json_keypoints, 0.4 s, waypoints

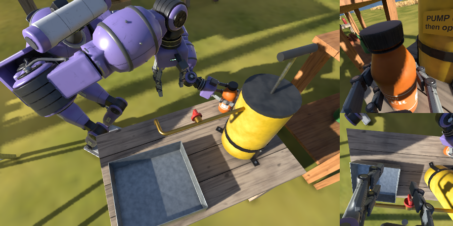R 615 -31 409, 0 0 -100, 79 61 0, 68. L 835 278 101, 95 11 -29, 12 -99 0, 67. Camera 814 -470 903, -24 53 -81, 91 41 0
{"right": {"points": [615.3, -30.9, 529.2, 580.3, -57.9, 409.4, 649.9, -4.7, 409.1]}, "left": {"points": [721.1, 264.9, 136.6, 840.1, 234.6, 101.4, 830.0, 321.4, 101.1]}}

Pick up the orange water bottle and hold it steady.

{"right": {"points": [660.5, 54.7, 479.7, 619.1, 40.8, 359.6, 702.1, 68.7, 359.7]}, "left": {"points": [651.9, 194.9, 160.9, 765.0, 152.8, 125.8, 767.8, 227.8, 125.2]}}
